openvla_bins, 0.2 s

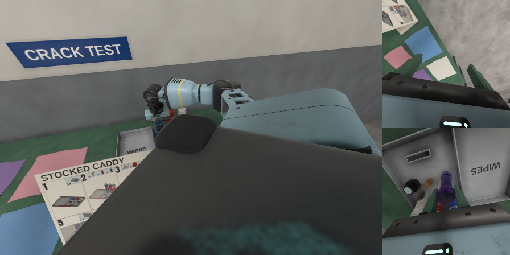R -162 10 759, 0 75 66, -96 19 -21, 37. L -576 201 48, 0 75 66, -46 59 -67, 110. Base. Head -63 41. Camera 646, 0 -75 -66

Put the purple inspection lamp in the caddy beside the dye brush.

128 131 131 128 128 128 1 128 128 128 128 128 128 255 128 128 128 128 128
